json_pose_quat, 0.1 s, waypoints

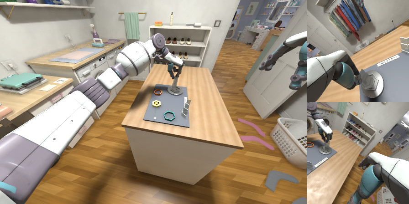R 647 -377 305, 0 0 -100, 100 0 0, 119, tips 21 -14 152, 30 130 154, 6 130 155. L 917 -32 128, 11 -9 -99, -15 98 -11, 0, tips 21 -49 153, 25 -66 155, 9 -54 84. Camera 238 13 472, 74 12 -66, 16 -99 0
{"right": {"position": [0.647, -0.377, 0.305], "rotation": [0.000, 0.707, 0.707, 0.000], "gripper": 0.119, "thumb": [0.021, -0.014, 0.152], "index": [0.030, 0.130, 0.154], "middle": [0.006, 0.130, 0.155]}, "left": {"position": [0.917, -0.032, 0.128], "rotation": [0.050, -0.079, 0.994, -0.049], "gripper": 0.000, "thumb": [0.021, -0.049, 0.153], "index": [0.025, -0.066, 0.155], "middle": [0.009, -0.054, 0.084]}}

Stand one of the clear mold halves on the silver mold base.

{"left": {"position": [0.917, -0.029, 0.136], "rotation": [-0.001, 0.004, 1.000, -0.030], "thumb": [0.023, -0.060, 0.148], "index": [0.027, -0.054, 0.150], "middle": [0.009, -0.055, 0.080]}}
